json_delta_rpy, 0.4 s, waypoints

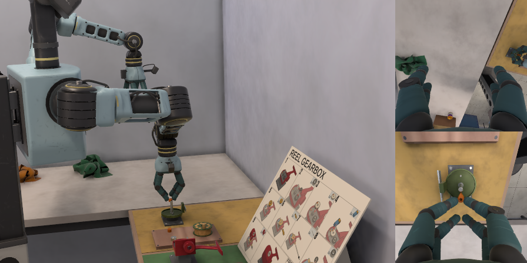R 419 105 74, 0 0 -100, -97 24 0, 8, tips 19 -12 131, 19 12 131, -19 9 130, -19 -9 130. L 426 410 330, 0 0 -100, 0 -100 0, 112, tips 19 66 131, 19 -66 131, -19 -66 131, -19 66 131. Base. Camera -215 -1522 679, 40 89 -22, 91 -42 -3

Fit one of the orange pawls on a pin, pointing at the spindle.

{"right": {"position": {"x": -0.8, "y": -0.1, "z": -12.3}, "rotation": {"roll": 0.0, "pitch": -0.1, "yaw": 0.1}, "grip": 0.00, "thumb": {"thumb_x": 0.0, "thumb_y": 2.0, "thumb_z": 0.0}, "index": {"index_x": 0.0, "index_y": -2.7, "index_z": -1.0}, "middle": {"middle_x": 0.0, "middle_y": -0.1, "middle_z": 0.0}, "ring": {"ring_x": 0.0, "ring_y": 0.1, "ring_z": 0.0}}, "left": {"position": {"x": 0.2, "y": 0.0, "z": -0.1}, "rotation": {"roll": 0.1, "pitch": -0.1, "yaw": 0.0}}, "base": {"forward": -0.1, "left": -0.2, "turn_left": 0.0}}
